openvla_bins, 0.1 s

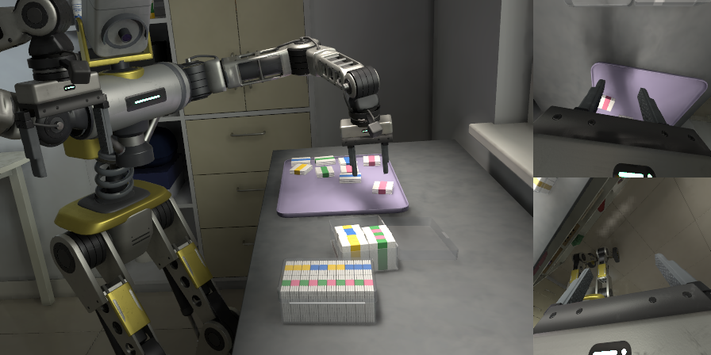R -293 -32 805, 8 94 33, -57 31 -76, 110. L 238 -20 1218, 17 87 45, -97 8 21, 58. Base. Camera 518, -8 -94 -33

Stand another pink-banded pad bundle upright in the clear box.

128 128 128 128 128 128 255 133 127 138 143 130 126 135 128 128 128
